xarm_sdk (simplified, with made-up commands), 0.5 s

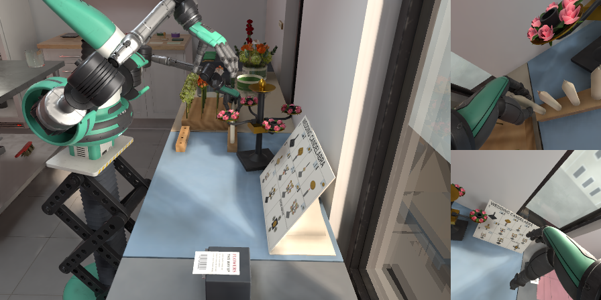R 452 -40 469, -1 0 -100, 100 0 -1, 96, tips 15 -12 123, 21 106 124, 4 106 125, -13 107 122, -28 104 102. L 391 513 125, 5 2 -100, -91 -41 -5, 12, tips 15 -34 124, 24 -61 125, 6 -61 125, -10 -41 57, -22 -41 52. Base. Camera 718 -1024 743, -20 86 -46, 97 23 1
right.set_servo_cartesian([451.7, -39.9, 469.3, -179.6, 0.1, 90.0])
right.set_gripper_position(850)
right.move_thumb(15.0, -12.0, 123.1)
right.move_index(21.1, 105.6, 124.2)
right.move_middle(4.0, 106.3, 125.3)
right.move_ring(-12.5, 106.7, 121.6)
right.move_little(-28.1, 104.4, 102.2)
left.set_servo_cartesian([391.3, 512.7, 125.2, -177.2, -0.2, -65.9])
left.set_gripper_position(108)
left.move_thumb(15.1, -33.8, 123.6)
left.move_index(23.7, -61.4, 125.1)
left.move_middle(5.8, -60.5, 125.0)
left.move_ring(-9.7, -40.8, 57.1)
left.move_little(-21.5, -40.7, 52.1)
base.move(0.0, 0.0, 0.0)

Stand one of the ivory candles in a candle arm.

right.set_servo_cartesian([451.6, -40.4, 469.4, -179.6, 0.1, 90.0])
left.set_servo_cartesian([442.9, 525.7, 224.3, -177.7, -0.4, -65.1])
left.set_gripper_position(0)
left.move_thumb(16.0, -49.8, 117.6)
left.move_index(21.7, -52.4, 122.1)
left.move_middle(5.8, -52.6, 121.0)
left.move_ring(-10.7, -42.4, 55.7)
left.move_little(-21.2, -40.7, 52.1)
base.move(0.1, 0.2, 0.0)
